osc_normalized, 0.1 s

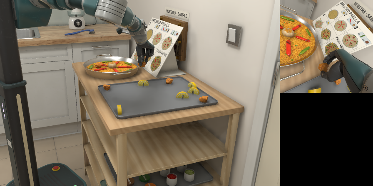R 464 -305 102, 0 0 -100, 92 39 0, 28, tips 15 24 124, 24 67 125, 6 67 126, -10 41 58, -22 42 52. Base. Camera -541 -1327 519, 64 66 -38, 72 -69 1

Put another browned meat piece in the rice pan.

[0.000, 0.143, 0.003, 0.002, 0.000, -0.036, 0.74, 0.000, 0.000, 0.000, 0.000, 0.000, 0.000, 0.000, 0.000, 0.000, 0.000, 0.000, 0.000, 0.000, 0.000, 0.000, 0.000, 0.000, 0.000]
